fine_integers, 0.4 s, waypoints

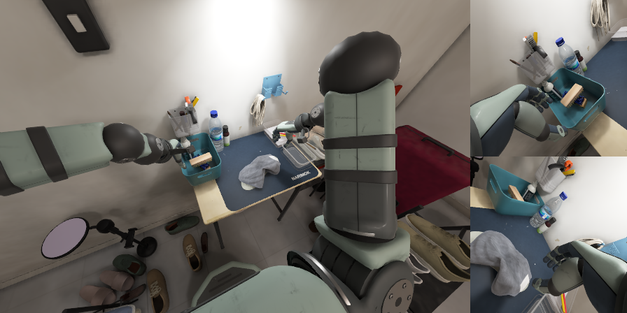R 475 -389 185, 0 1 -100, 94 35 0, 33, tips 12 17 105, 18 62 105, 3 62 105, -11 62 102. L 513 -5 219, -1 -21 -98, -100 9 -1, 47, tips 12 -9 105, 18 -69 105, 4 -69 106, -11 -70 102. Camera 125 -33 638, 60 -26 -76, -40 -92 0
47524,-38877,18535,-17821,-25767,-62,3255,1242,1665,10455,1775,6177,10545,340,6182,10546,-1055,6220,10202,51325,-482,21910,20084,-22047,2256,4717,1231,-930,10484,1801,-6920,10490,367,-6893,10558,-1094,-6950,10239

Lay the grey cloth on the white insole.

47539,-39257,18937,-17825,-25776,-47,3272,1232,1677,10455,1771,6171,10547,342,6176,10550,-1052,6229,10201,51333,-477,21907,20085,-22048,2258,4727,1240,-881,10434,1799,-6972,10491,372,-6894,10521,-1091,-6968,10240
